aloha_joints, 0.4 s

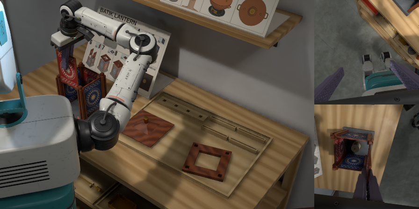R joints 114 37 -99 83 -74 83 8, 564 -177 1077, 21 16 -96, -60 80 0, 3. L joints 150 32 -100 106 -35 99 -107, 284 112 1211, 0 0 -100, 0 -100 0, 128. Torso joints 347. Base. Camera -885 -145 1991, 76 -21 -61, -25 -97 1
[2.621, 0.563, -1.747, 1.845, -0.615, 1.727, -1.863, 1.00, 1.997, 0.651, -1.727, 1.440, -1.288, 1.455, 0.137, 0.03, 0.347, 0.000, 0.000, 0.000]

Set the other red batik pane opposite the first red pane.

[2.621, 0.563, -1.747, 1.845, -0.615, 1.727, -1.863, 1.00, 1.950, 0.671, -1.743, 1.487, -1.325, 1.399, 0.155, 0.00, 0.347, 0.000, 0.000, 0.000]
